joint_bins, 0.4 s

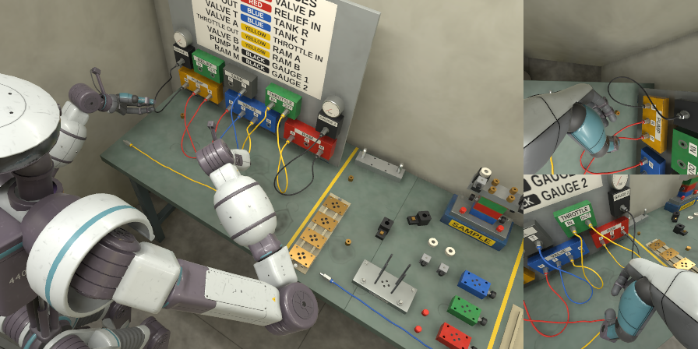R joints 53 45 -43 134 36 -94 120, 580 -89 984, 14 62 -77, 69 -62 -38, 18, tips 24 29 133, 26 81 135, 9 55 92. L joints 19 25 12 123 39 -79 128, 657 328 958, 72 -65 -23, -18 -50 85, 30, tips 22 -33 153, 34 -83 155, 9 -83 154. Torso joints 501. Base. Camera -68 -651 2067, 50 32 -80, 56 -83 2

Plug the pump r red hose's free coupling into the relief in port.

136 129 95 136 74 114 111 34 128 129 129 127 132 130 128 127 130 120 145 126 141 171 107 101 65 128 128 128 128 128 128 128 128 128 127 128 128 128
